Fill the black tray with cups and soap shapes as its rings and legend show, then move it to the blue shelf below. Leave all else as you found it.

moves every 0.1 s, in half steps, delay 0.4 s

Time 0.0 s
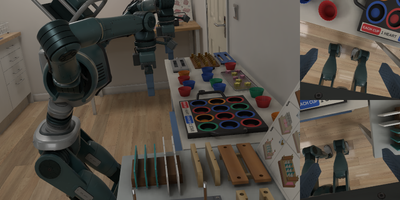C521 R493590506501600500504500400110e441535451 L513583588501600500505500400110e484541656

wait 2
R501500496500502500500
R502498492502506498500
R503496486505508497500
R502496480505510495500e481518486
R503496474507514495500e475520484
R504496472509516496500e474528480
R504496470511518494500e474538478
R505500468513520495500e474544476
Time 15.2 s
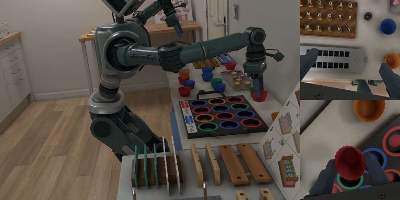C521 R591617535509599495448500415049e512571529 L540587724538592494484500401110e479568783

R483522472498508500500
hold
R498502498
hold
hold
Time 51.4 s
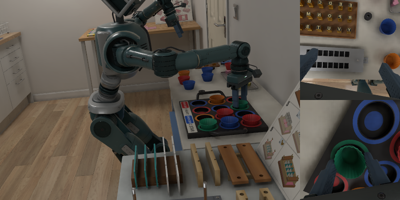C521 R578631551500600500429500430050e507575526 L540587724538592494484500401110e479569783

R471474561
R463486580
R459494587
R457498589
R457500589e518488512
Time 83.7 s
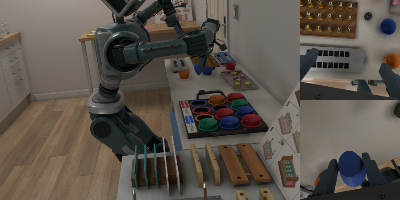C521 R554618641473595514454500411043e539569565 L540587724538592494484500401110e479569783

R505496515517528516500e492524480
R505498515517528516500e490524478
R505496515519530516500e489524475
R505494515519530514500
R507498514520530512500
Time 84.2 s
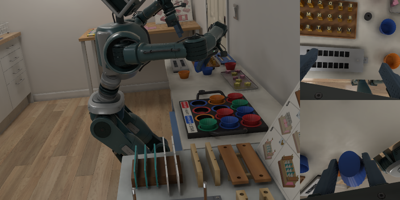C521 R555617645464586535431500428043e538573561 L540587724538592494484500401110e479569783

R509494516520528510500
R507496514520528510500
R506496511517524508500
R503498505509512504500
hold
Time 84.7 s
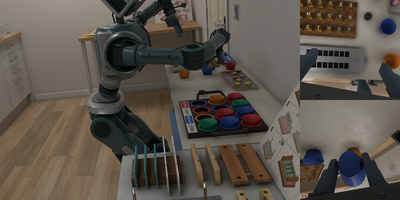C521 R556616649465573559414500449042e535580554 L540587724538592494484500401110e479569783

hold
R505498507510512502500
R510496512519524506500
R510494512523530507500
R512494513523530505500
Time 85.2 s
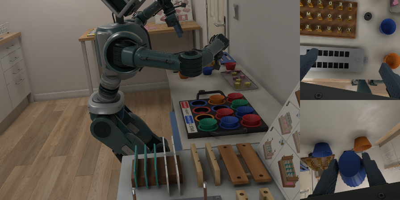C521 R557615651472564572407500464042e532584550 L540587724538592494484500401110e479569783

R511494515524530503497
R512494513524530503500
R512494511522530501500
R512494511522528501500
R512494511525528499500
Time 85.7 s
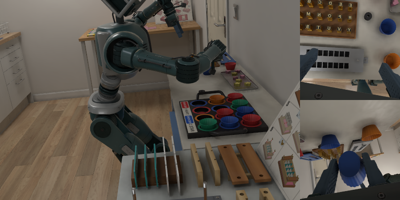C521 R560614654485551585401500483042e527589544 L540587724538592494484500401110e479569783

R512500509523528499500
R507520506515518499500
R503544503
R502562500
R502566500
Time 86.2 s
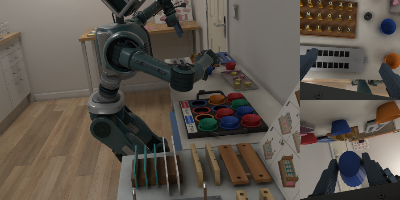C521 R563613657510530595401500510042e521595539 L540587724538592494484500401110e479569783

R500554500
R500536500
R500520500
hold
hold
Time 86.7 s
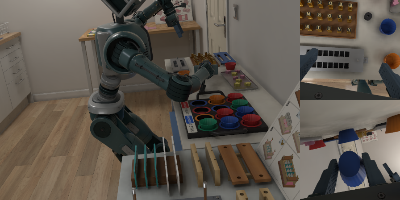C521 R564625658517524595402500518042e518605540 L540587724538592494484500401110e479569783

hold
R500500500500500500540
R500500500500500500540
R500500500500500500540
R500498500500500500540
R500498500500500500532
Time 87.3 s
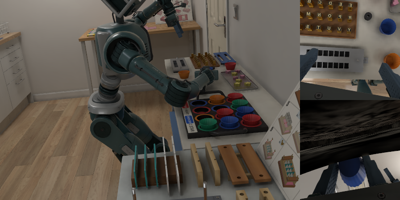C521 R564630658517524595402500518042e517609541 L540587724538592494484500401110e479569783

hold
hold
hold
hold
hold
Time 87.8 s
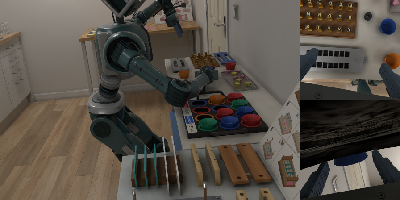C521 R564630658517524595402500518081e517609541 L540587724538592494484500401110e479569783

R498496489
R496486472e485484476
R492476461
R493466458
R493452468
R495438483
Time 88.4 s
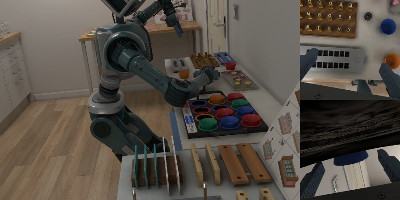C521 R564629657517524595402500518095e516608541 L540587724538592494484500401110e479569783

R499430496
R500432500
R497452503494494501500
R494482509481486502500
R495504513473480502500
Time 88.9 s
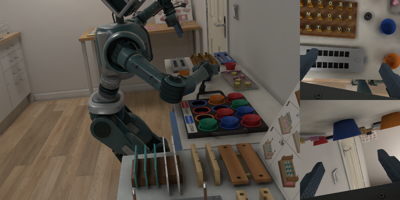C521 R562618648518524595402500518095e512601533 L540587724538592494484500401110e479569783

R495512513471478502500
R496512509471480502500
R496510509469480500500
R494510509470480498500
R496510509470480498500
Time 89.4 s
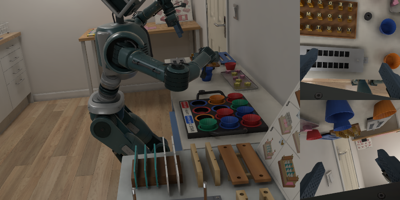C521 R561608650509536593400500509095e518590535 L540587724538592494484500401110e479569783

R496512509470478498500
R496510509472478496500
R496510509473480494500
R498508508471480492500e529460547
R498508508471478492500
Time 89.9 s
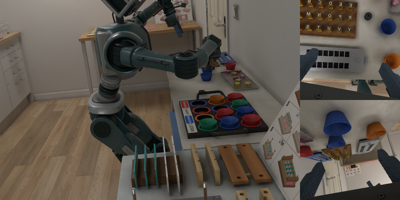C521 R560611652492560580400500490095e527582544 L540587724538592494484500401110e479569783

R498508508471478492500
R498508508473480490500
R501508506474480488500
R501508506474480488500
R500508508474480486500
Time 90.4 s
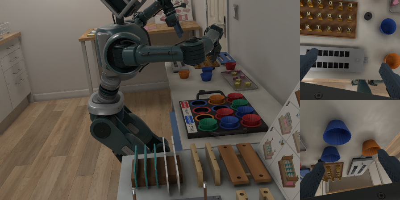C521 R559614655482579558405500470095e536573556 L540587724538592494484500401110e480570783

R500506508474478486500
R503506507475480484500
R503506507475480482500
R505506507475480482500
R505506507477478483500
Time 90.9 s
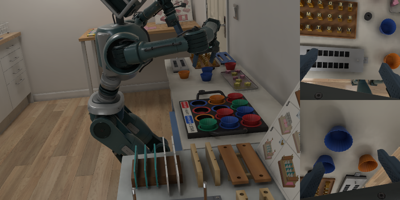C521 R559616657483593533412500452095e540566570 L540587724538592494484500401110e480570783

R505504507477478481500
R503504507483484484500
hold
hold
hold
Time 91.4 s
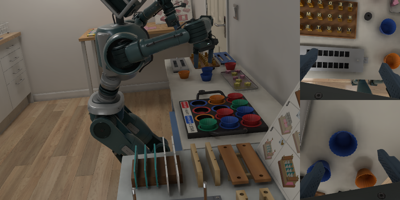C521 R560617659494600508423500436095e542559583 L540587724538592494484500401110e480570783

R506514499500500500513 Le496492501
R511530496500500502500
R513536495
R513532495
R509516498
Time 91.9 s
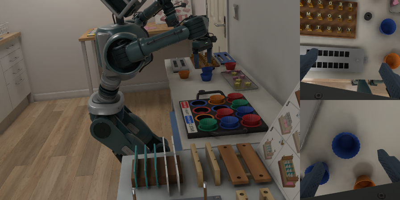C521 R561618660501600500428500430095e542557588 L540587724538592494484500401110e480570783

R502504498502500500500
R500500500
hold
hold
hold
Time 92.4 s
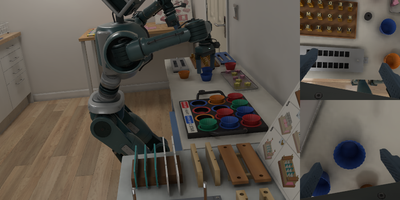C521 R564625659500600500428499430107e543560588 L540587724538592494484500401110e479569783

R500516500498500500460
R500530500498500500460
R502534500500500498460
R500528500
R500516500500500500460
R500504500500500500460
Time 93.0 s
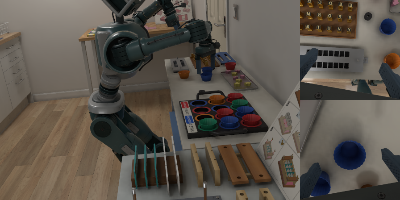C521 R563626659500600500428500430108e543561588 L540587724538592494484500401110e479569783

R500500500500500500460
hold
hold
R500496500
R500476500
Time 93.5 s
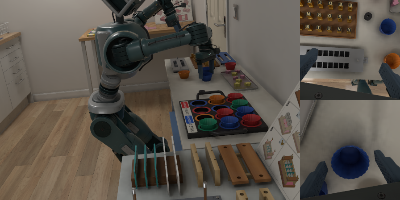C521 R564632659500600500428500430079e544564588 L540587724538592494484500401110e479569783

R499452496
R493438476
R486438452
R481456426
R475478407
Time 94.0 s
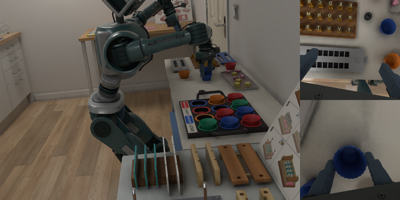C521 R564630659500600500428500430052e543563588 L540587724538592494484500401110e479569783

R473492398e467490403
R473498398e461494406
R473500398e454502407
R473502396e448506409
R471500396
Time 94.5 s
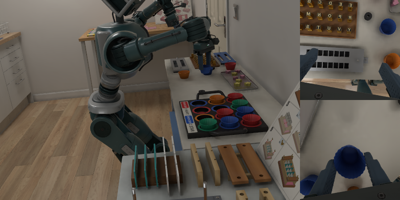C521 R560617644500600500428500430050e539557572 L540587724538592494484500401110e479569783

R471500398
R473500398
R473500398
R473500398498498500500
R473500398
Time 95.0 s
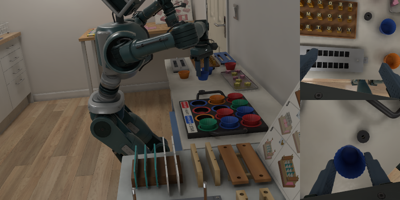C521 R552617616500600500428500430050e526557546 L540587724538592494484500401110e479569783

R472504400e407524448
R475508405
R480518428
R487524454
R495518476
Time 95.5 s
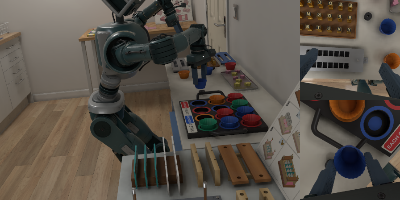C521 R544617588500600500429500430050e504564525 L540587724538592494484500401110e479569783

hold
hold
hold
hold
R500520500500502500500
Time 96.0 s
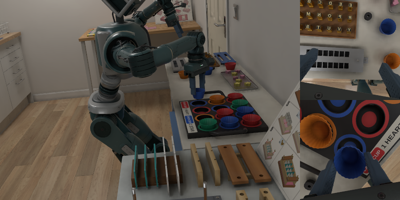C521 R540621571500600500429500430050e487570518 L540587724538592494484500401110e479569783

R502542502
R502548502
R500538500
R500522500
hold
hold
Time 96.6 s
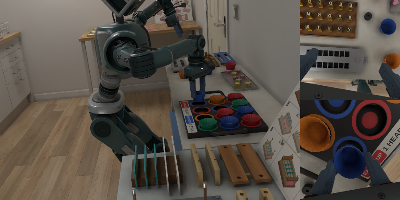C521 R540626571500600499428500430050e488571518 L540587724538592494484500401110e479569783

R500500500502500500540
R500494502502500500540
R501478506500500500540
R499464516500500500540
R499466545500500500540
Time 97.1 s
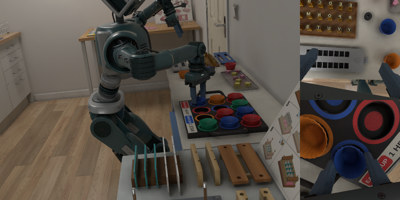C521 R540631571500600499428500430050e488572518 L540587724538592494484500401110e479569783

R499476573e562468525
R501486594
R498494604
R498500606
R498500606
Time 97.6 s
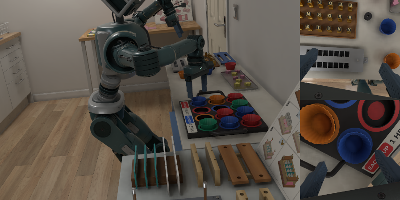C521 R540624578500600500428500430090e491570519 L540587724538592494484500401110e479569783

R498500606e586472577
R498500606
R498498606
R498498606
R498500606
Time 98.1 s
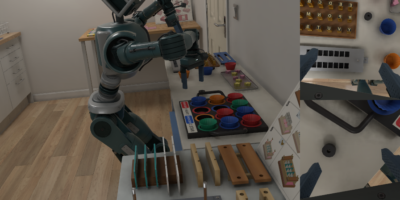C521 R539623606500600500428500430108e515562533 L540587724538592494484500401110e479569783

R498500606502500500500e548488602
R498500606e538486602
R498498604
R500498606
R500500606
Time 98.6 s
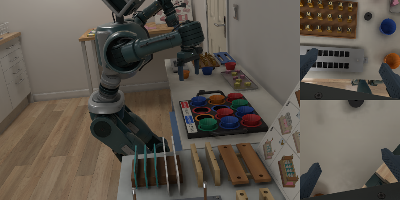C521 R539623635500600500428500430108e534558558 L540587724538592494484500401110e479569783

R498502604
R498504598
R498510579
R501516555
R502512527502500500500
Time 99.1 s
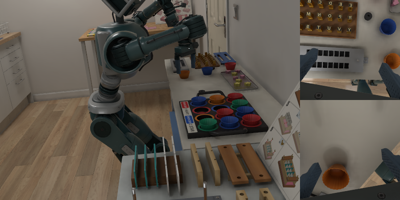C521 R538623664500600500428500430108e542556587 L540587724538592494484500401110e479569783

hold
hold
hold
R498514498500500500460
R495528495498498498460
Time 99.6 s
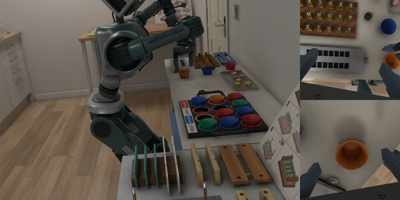C521 R538625680499600500428500430108e541559606 L540587724538592494484500401110e479569783

R497532495498498498460
R498526500500500500460
R500514500500500500460
R500504500500500500468
R500500500
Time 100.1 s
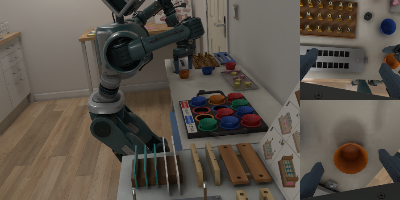C521 R537629679500600500429500430094e542561605 L540587724538592494484500401110e479569783

hold
hold
R500496500
R500476498
R501454494
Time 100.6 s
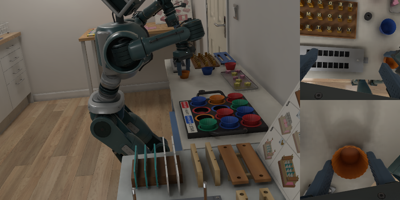C521 R537632679500600500429500430057e542562606 L540587724538592494484500401110e479569783

R501440476
R499438455500500500497
R501456427
R501478406e495480409
R502492396e489486397
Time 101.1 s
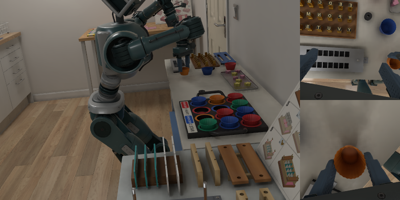C521 R537625678500600500429500430050e542560605 L540587724538592494484500401110e479569783

R502498394
R502500394
R502500396
R500502396
R500502396
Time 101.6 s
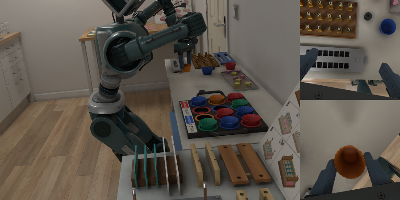C521 R538617655500600501429501430049e540553584 L540587724538592494484500401110e479569783

R502500396e445510402
R502500396e436510407
R502500396e429516411
R502500396
R502500396
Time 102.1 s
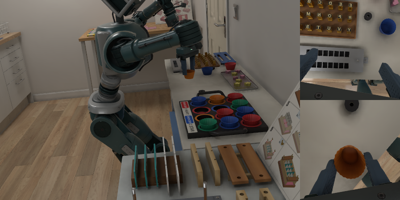C521 R538617627500600501429501430049e532556555 L540587724538592494484500401110e479569783

R502500396
R502500396
R504498396
R504498396
R502500396
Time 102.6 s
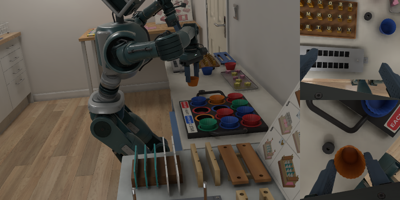C521 R539617598500600501429500430049e512562531 L540587724538592494484500401110e479569783

R502500396
R502500396
R504500396
R503500398
R503504398
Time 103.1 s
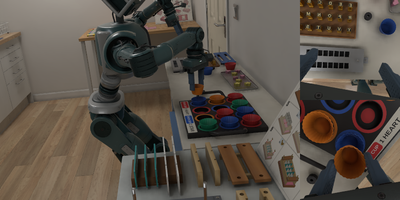C521 R539617570500600501429500430049e488570518 L540587724538592494484500401110e479569783

R502510404
R501520427
R502526453
R501518478
R499506494500500498500
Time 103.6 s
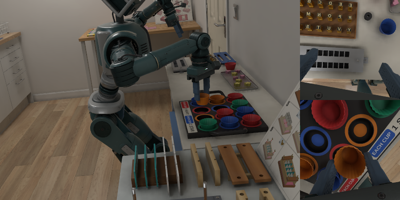C521 R540618542500600500429500430049e472576515 L540587724538592494484500401110e479569783

hold
hold
hold
hold
R502500502
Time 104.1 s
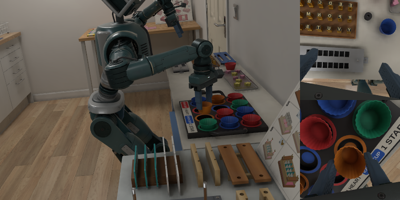C521 R540622533500600500429500430049e468577515 L540587724538592494484500401110e479569783

hold
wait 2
R498520500
R498540498
R498546498500500502500
R500540500
